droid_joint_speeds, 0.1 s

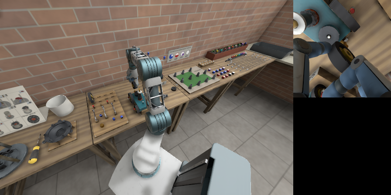R joints 76 -44 21 84 0 70 -4, 469 -388 1024, 6 -3 -100, 88 -46 7, 62, tips 0 -40 158, -23 0 98, 0 41 158, -126 0 136. Torso joints 585. Base. Head -54 46. Camera -12 98 1558, 40 -56 -72, -81 -59 0

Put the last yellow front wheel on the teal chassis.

[0.44, -0.03, -0.53, 0.55, -0.28, -0.09, -0.07, 0.71, 0.000, 0.000, 0.000, 0.000, 0.000, 0.000, 0.000, 0.000, 0.000, 0.000, 0.000, 0.000, 0.001, 0.000, 0.000, 0.00, 0.00, 0.00]
